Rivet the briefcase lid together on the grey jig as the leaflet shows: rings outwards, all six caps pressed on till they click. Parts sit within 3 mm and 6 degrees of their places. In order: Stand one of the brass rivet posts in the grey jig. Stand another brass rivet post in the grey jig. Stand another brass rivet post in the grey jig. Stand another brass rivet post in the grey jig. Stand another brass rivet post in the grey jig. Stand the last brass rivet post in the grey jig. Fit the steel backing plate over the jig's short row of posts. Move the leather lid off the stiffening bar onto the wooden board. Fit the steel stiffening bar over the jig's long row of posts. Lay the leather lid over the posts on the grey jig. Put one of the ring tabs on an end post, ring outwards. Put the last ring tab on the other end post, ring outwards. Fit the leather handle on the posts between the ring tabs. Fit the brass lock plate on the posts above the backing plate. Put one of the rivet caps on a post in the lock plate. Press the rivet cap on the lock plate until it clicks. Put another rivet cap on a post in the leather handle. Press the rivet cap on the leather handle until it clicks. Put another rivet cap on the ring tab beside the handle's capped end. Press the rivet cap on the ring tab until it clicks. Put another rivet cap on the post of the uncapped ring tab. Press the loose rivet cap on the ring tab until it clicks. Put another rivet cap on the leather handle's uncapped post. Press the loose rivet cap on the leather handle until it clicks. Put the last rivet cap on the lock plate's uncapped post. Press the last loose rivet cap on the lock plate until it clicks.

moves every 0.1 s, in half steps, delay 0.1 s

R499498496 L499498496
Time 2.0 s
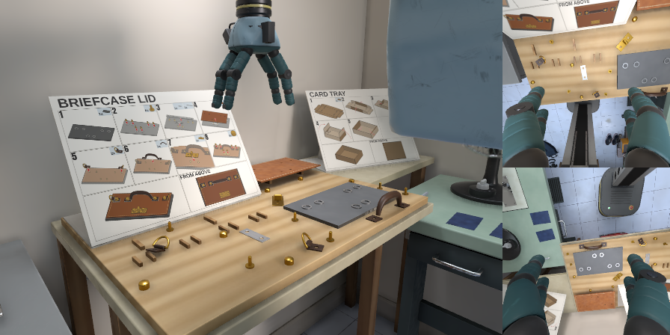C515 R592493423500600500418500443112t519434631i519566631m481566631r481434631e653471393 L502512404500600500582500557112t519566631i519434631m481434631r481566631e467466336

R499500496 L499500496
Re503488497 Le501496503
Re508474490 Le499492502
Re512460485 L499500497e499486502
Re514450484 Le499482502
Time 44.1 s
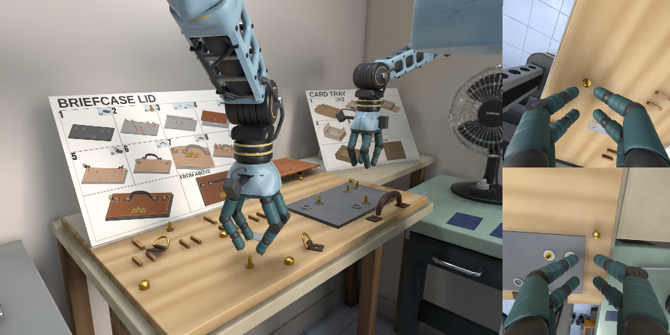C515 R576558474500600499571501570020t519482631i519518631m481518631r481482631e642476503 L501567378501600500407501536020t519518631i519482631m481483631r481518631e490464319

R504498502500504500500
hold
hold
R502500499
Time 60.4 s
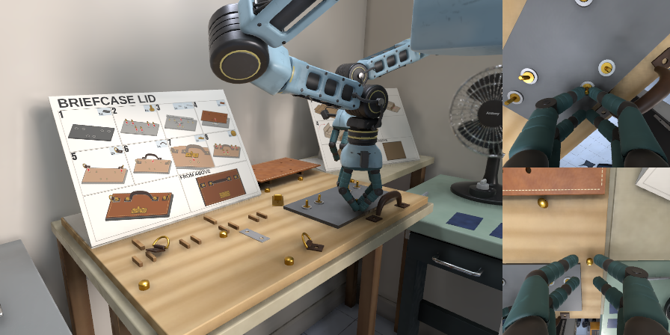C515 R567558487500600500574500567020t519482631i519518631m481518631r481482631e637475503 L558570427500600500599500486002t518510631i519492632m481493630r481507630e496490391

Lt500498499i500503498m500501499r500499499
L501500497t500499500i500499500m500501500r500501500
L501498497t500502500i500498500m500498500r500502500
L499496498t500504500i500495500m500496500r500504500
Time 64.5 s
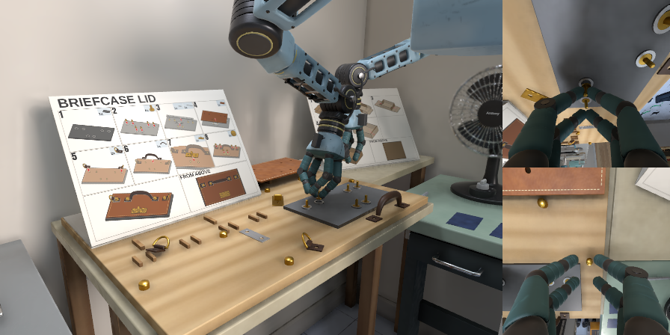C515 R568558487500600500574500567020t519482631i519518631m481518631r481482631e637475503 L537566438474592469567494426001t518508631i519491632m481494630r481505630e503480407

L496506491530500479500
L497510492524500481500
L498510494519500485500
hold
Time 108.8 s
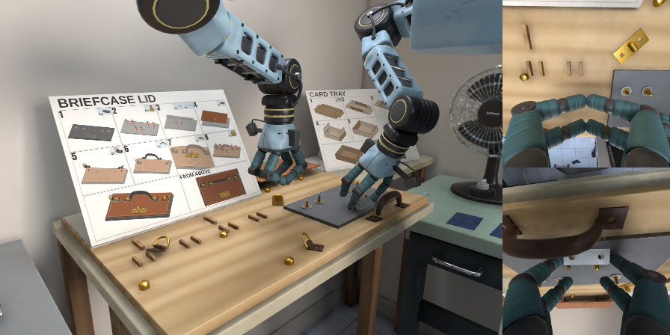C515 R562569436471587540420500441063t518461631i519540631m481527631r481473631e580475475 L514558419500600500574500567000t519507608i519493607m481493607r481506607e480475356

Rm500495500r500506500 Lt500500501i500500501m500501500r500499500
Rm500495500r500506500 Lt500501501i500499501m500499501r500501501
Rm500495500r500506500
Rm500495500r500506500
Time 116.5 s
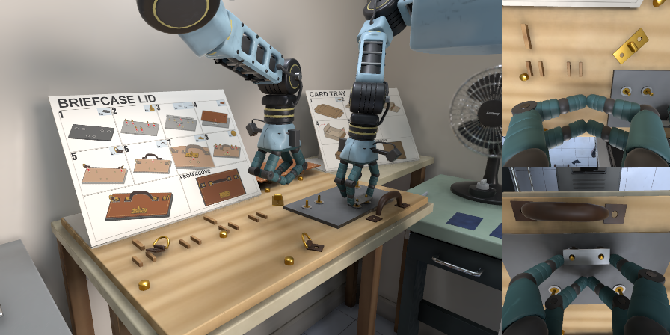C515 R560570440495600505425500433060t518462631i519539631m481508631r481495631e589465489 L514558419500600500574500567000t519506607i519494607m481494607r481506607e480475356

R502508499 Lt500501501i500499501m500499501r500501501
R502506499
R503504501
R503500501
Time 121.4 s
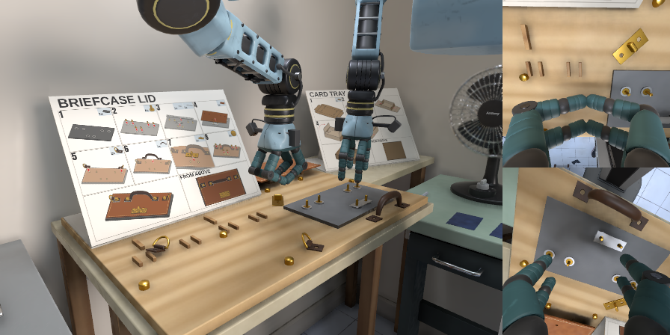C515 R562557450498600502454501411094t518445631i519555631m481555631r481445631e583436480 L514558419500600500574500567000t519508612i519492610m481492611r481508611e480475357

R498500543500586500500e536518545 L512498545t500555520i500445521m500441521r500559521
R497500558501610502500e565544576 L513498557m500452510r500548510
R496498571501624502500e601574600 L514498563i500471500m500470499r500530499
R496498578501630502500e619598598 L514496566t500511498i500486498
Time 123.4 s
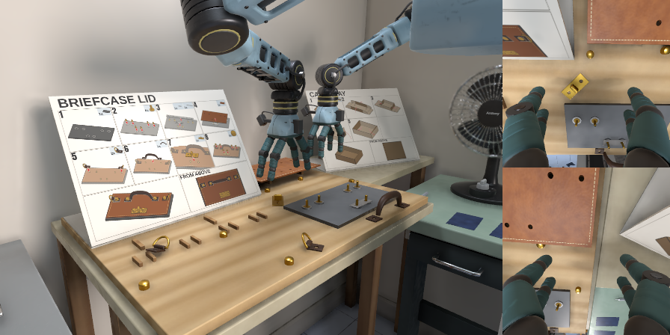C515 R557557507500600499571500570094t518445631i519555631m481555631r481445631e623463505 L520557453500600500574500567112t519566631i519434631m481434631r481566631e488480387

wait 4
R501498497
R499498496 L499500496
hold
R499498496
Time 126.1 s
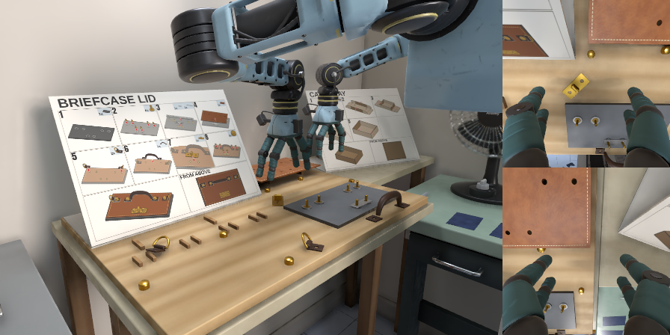C515 R557557507500600500574500567094t518445631i519555631m481555631r481445631e629475506 L520557452500600500574500567112t519566631i519434631m481434631r481566631e484492385

Re504518499
hold
R502500499
hold
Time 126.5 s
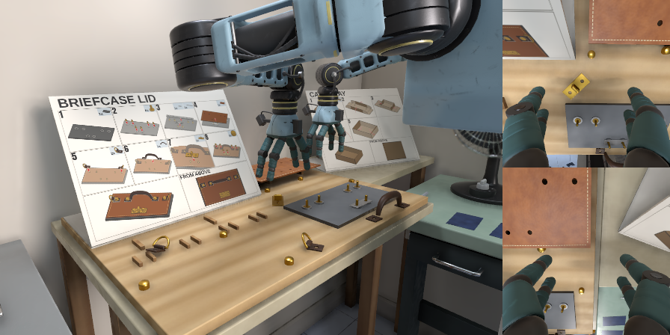C515 R557557507500600500574500567094t518445631i519555631m481555631r481445631e630478506 L520557452500600500574500567112t519566631i519434631m481434631r481566631e483495385

hold
hold
R492502503499500503500 L505502507
R483502507498500504500 L506504520502500499500
R465504517495500506500 L511506541505500497500
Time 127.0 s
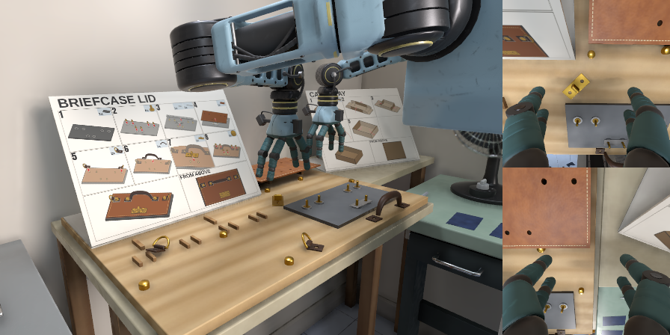C515 R556557507499600499574501567094t518445631i519555631m481555631r481445631e629478506 L520557453500600500574500567112t519566631i519434631m481434631r481566631e484496386

R448508526492500510500 L510508564505500494500
R427512539492502510500 L502510591505502494500
R414514545491502511500 L490512612505502494500
R416514544491500511500 L472510621507500495500
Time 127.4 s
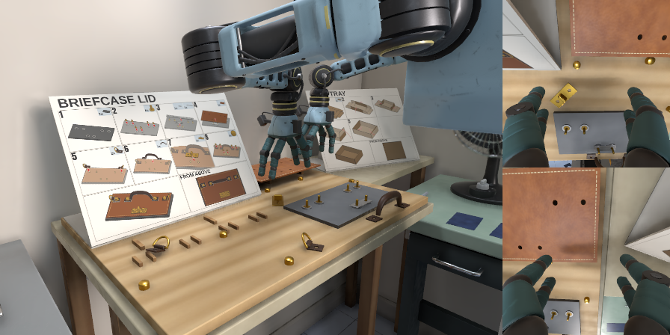C515 R548558511495600495574507566094t518445631i519555631m481555631r481445631e624481506 L521558463503600502574497567112t519566631i519434631m481434631r481566631e487497393

R430514536492500513500 L459508623508500494500
R454514522495500511500 L450506620509500496500
R475512513497502509500 L445506611509500496500
L441508570509500496500
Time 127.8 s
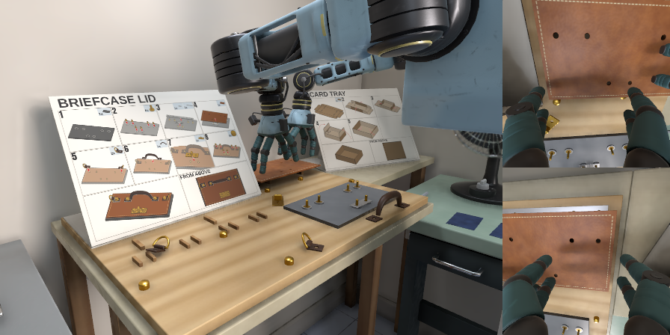C515 R535561518490599489574515566094t518445631i519555631m481555631r481445631e613486503 L515560484507600504575492566112t519566631i519434631m481434631r481566631e498497407

L441510527509500496500
L451510495
L464506483506500498500
R499500496 L481502486
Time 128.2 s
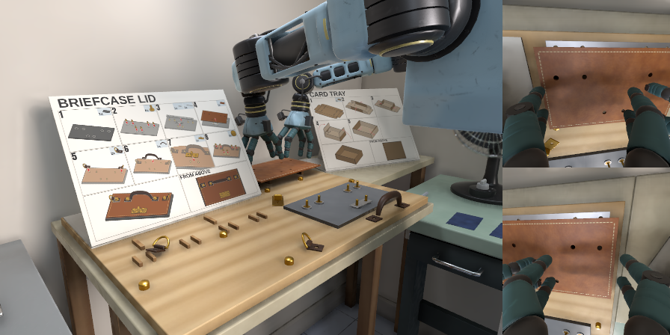C515 R534562519487598489574517565094t518445631i519555631m481555631r481445631e612487503 L506562493510599508574487566112t519566631i519434631m481434631r481566631e505497412

R501500497
hold
hold
hold
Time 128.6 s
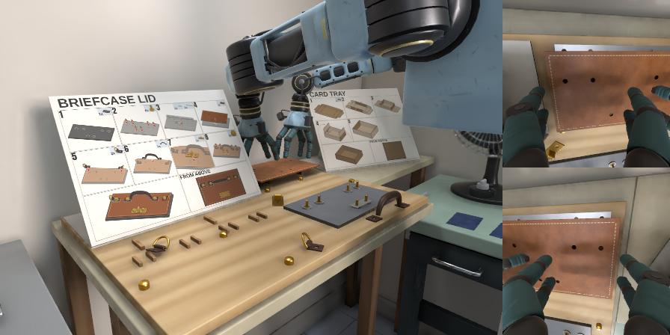C515 R534562519487599489574517565094t518445631i519555631m481555631r481445631e612487503 L503562492511599509574486565112t519566631i519434631m481434631r481566631e503498411

R502504496500498500500 L500504493503498501500
R505512497 L502510492
R505520497 L504518492
R503522498 L503522493
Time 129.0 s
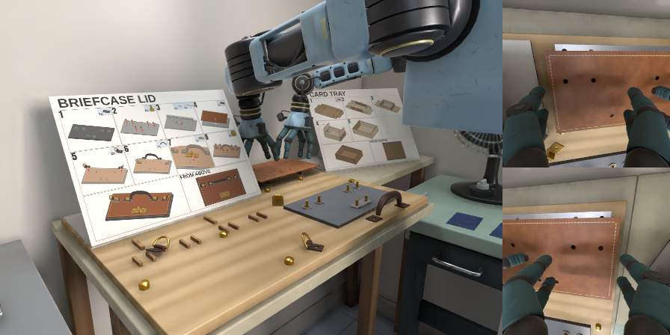C515 R534564519487599489574517566094t518445631i519555631m481555631r481445631e612488503 L504563492510599510574485566112t519566631i519434631m481434631r481566631e502499410

R501520497 L502522496
R501516497 L501518497
R498510494 L504510499
R494504492 L506504501
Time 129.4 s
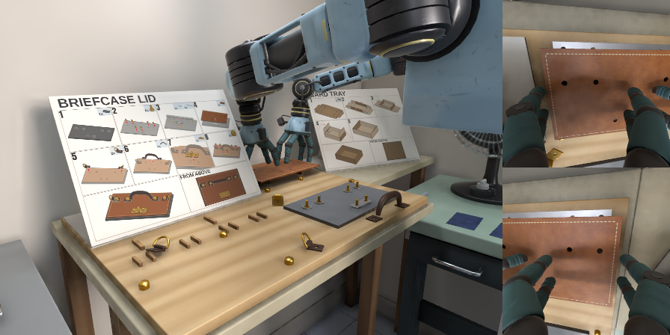C515 R534567519487599489574517565094t518445631i519555631m481555631r481445631e611490502 L504567491510599510574485566112t519566631i519434631m481434631r481566631e503500410

R493500490 L509500503
R494498492 L507498503
R495498493 L506498501
L504498499
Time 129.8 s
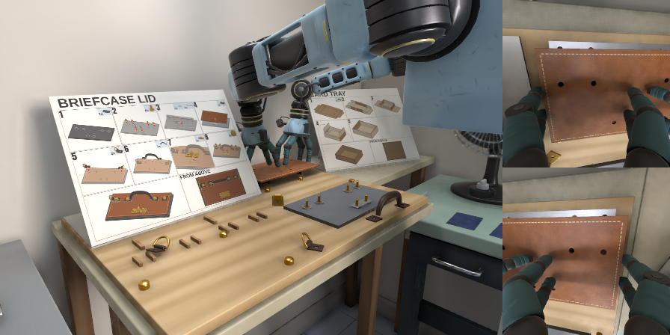C515 R533568518487599489574517566096t518445631i519557631m481557631r481445631e610490502 L505568492510599510574486566112t519566631i519432630m481432630r481566631e504500411

R499498496m500498500
Ri500497500m500497500 Li500503501m500503501
Ri500496501m500496501 Lm500504501
Li500504502
R499498496i500495501m500495501 L504498499m500504502
R498498494m500495501 Li500505502m500505502
Ri500495501m500494501 Li500505502
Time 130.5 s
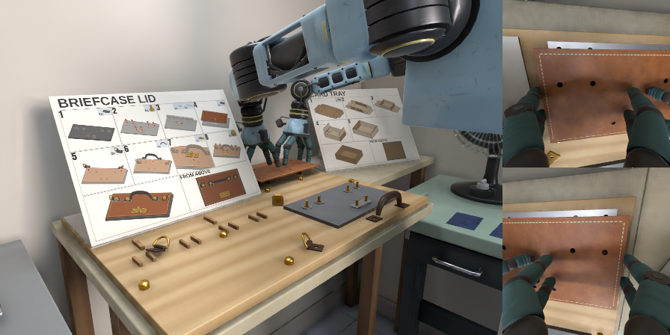C515 R533568518487599489574517566096t518445631i519557631m481557631r481445631e610490502 L505568493510599510574486566112t519566631i519432630m481432630r481566631e505500411

Ri500494501 L506498498i500506502
Lm500506503
Ri500493501m500493501 Li500507503m500507503
Rm500493502
Rm500492502 L504496499i500508503m500508503
R498494494i500492501 L504494499m500509503
R498490494 L504490499i500509503
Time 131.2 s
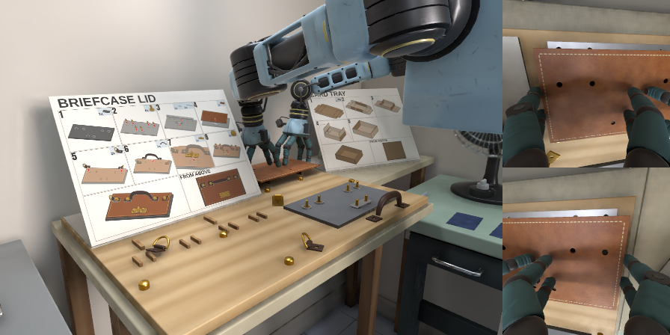C515 R533568518487599489574517565096t518445631i519557631m481557631r481445631e610490502 L505568493510599510574486566112t519566631i519432630m481432630r481566631e505500411

R499486496m500491501 L507486500m500509503
R501482497i500491502 L510484500m500509503
R502482499 L512482504i500508503
R503482498i500491502m500490502 L512482504
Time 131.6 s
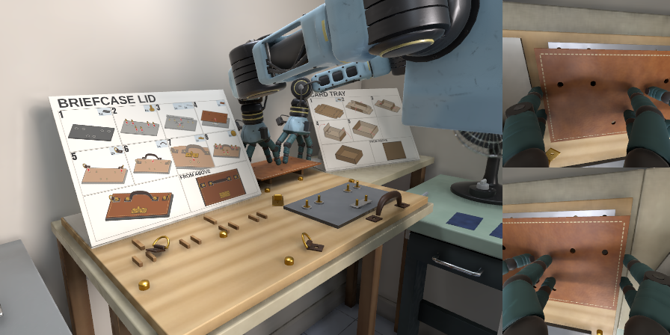C515 R534566518487599489574517565095t518445631i519556631m481557631r481445631e611489502 L505566493510599510574486566112t519566631i519433631m481433631r481566631e504499411

R506484491500498500500i500491502 L517484496m500509503
R512486479i500490502 L523486484502498499500i500509503
R527490462498496501500 L537490465502496499500
R542492444498494501500m500489502 L554492445501496497500
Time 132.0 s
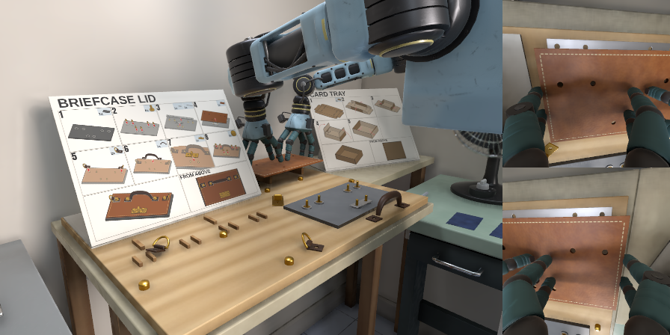C515 R536564516488599489573516566095t518445631i519556631m481557631r481445631e614487503 L508564491510599510573486567112t519566631i519433631m481433631r481566631e501499409

R556494427i500489502 L571494427499496498500m500510503
R566496416500494500500m500489502 L581496417499496498500
R571496409498494501500e566482510 L587498411499494498500
R570498408498494501500m500488502 L584500407501494497500i500510503m500510504
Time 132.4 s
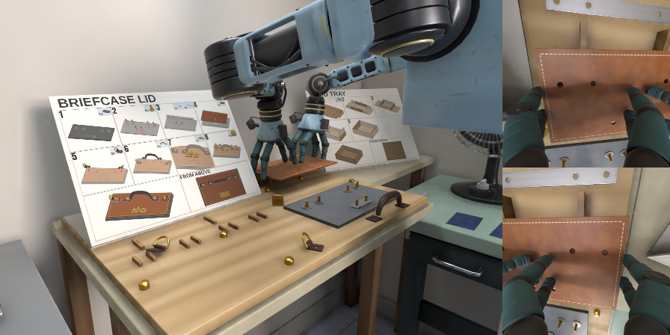C515 R545563506488599490571516568095t518445631i519556631m481556631r481445631e623485505 L518563480509599511571486569112t519566631i519433631m481433631r481566631e494499401

R558498401497494499500i500489502 L571498402
R536498397497494499500i500488501 L549498398499496496500m500511504
R496498396497492499500 L507498398498496497500
R457500399m500487501 L470500401498494497500i500511504
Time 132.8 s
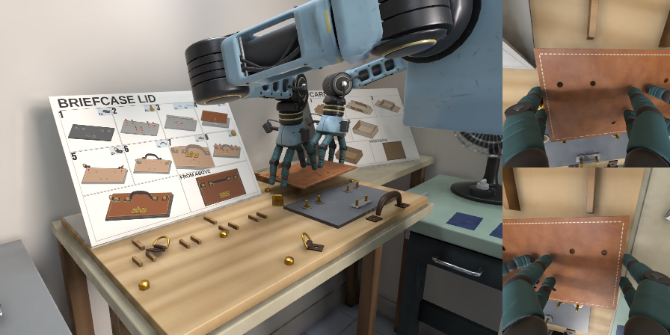C515 R555563490488599489569516570095t518445631i519556631m481556631r481445631e633483506 L528563463509599511569486571112t519566631i519433631m481433631r481566631e487501391

R429500401497494499500 L442500406499494498500
R418500403498494501500 L432500409499494498500
R417498404498494501500i500489502e394502476 L430500410m500512504
R419498405498494501500 L433498410499496498500
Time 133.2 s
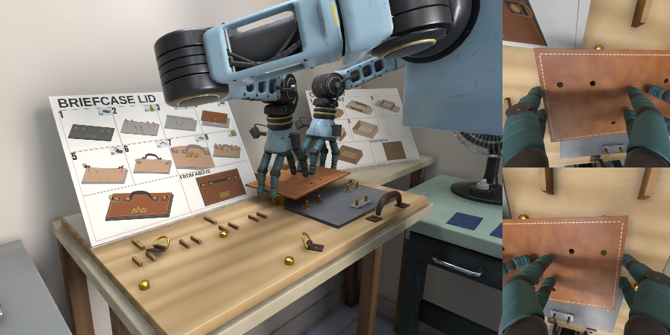C515 R544564475489599488567516573094t518445631i519555631m481555631r481445631e621484505 L518563446509599511566486574112t519566631i519433631m481433631r481566631e481500374

R419498405499494503500m500488502 L431498411500496500500i500512504
R418498406499494503500 L431498411500494500500
R418498406498494504500 L431500411500494500500m500513504
R418498406498494504500 L431500411499494498500i500512504
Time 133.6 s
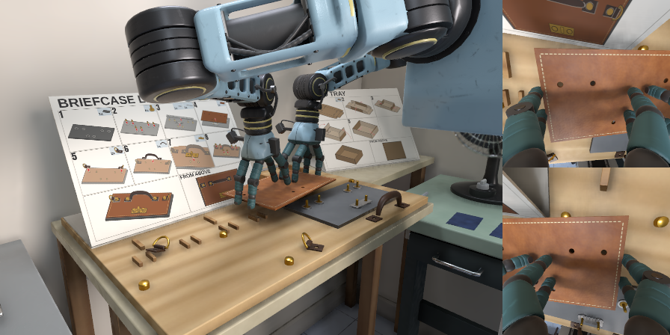C515 R528564458490599488564515575094t518445631i519555631m481555631r481445631e599485497 L504563429509599512563485576112t519566631i519433631m481433631r481566631e479496350

R418498406498494504500 L431500411
R418498406498494504500 L431498411500496500500i500512504
R419500405499494503500 L432498413500494500500
R423502407499494503500m500487502 L435502414500494500500
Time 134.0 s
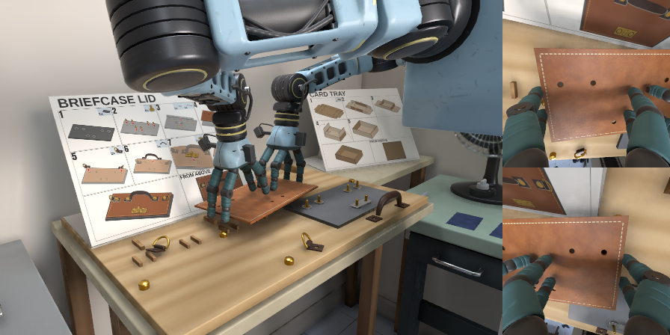C515 R516564445490599487561516577094t518445631i519555631m481556631r481445631e588487489 L492564415509599512561485578112t519566631i519434631m481434631r481566631e481493336

R435510416 L445512424500496500500
R450520428498496504500 L459520438
R470522450 L479522459500498500500m500512503
R484518467 L492518479
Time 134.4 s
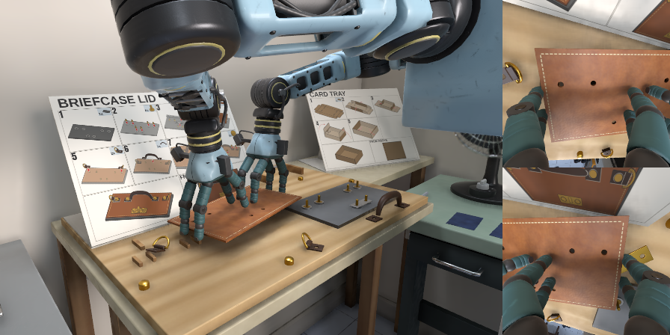C515 R505567431491599487559516579094t518445631i519556631m481555631r481445631e575492473 L482567401509599512559485579112t519566631i519434631m481434631r481566631e487488322

hold
Li500512503
hold
Ri500488502 Lm500512504
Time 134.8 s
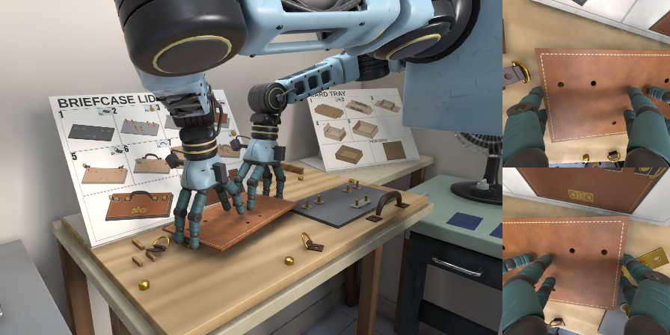C515 R504568430490599487559516579094t518445631i519556631m481555631r481445631e575493472 L481568399508599511559486580112t519566631i519434631m481434631r481566631e488488322

Rm500486502 L508498504
R500498493
R501504494 L508504504
R503510493i500487501 L509508506i500512504
R503510493 L509510506
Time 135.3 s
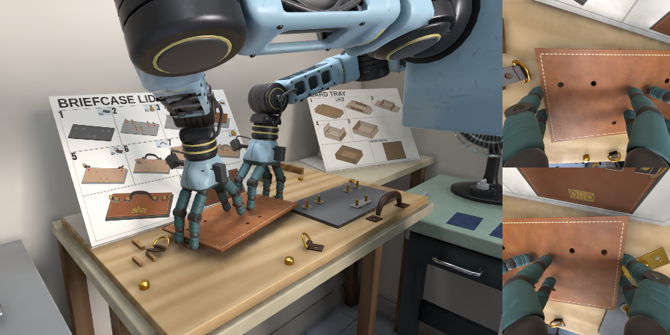C515 R504569430490599487559516579094t518445631i519555631m481555631r481445631e575493472 L481569399508599511559486580112t519566631i519434631m481434631r481566631e488488322

R500508493 L509508506
R500504493 Li500512504
L508502504
hold
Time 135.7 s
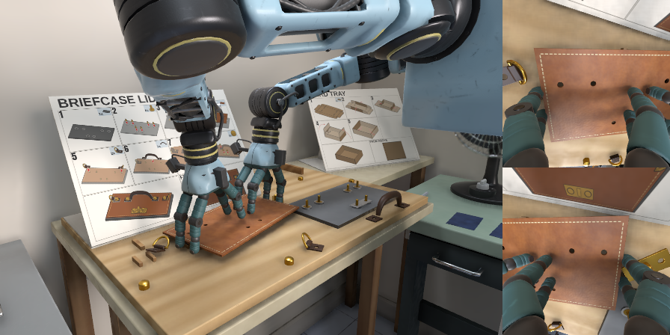C515 R504571430490599487559516579094t518445631i519555631m481555631r481445631e575494472 L481570399508599511559486580112t519566631i519433631m481434631r481566631e488489322

hold
Ri500488502
R501498494 L506498505
R503498498 L504498502m500513505
R506498501 L501498497
R507498507 L498498494i500512504
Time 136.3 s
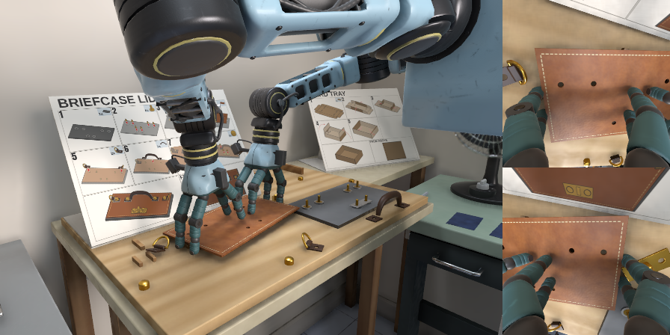C515 R505571430490599487559516579093t518445631i519554631m481554631r481445631e575494472 L481571399508599511559486580112t519566631i519434631m481434631r481566631e488489322

R508498509 L497498492i500511504
R507496507m500490501 L497496492i500509503
R509490506i500494500m500493500 L498490494i500506502m500507502
R505474504i500497500m500496500 L501474497i500503501m500504501
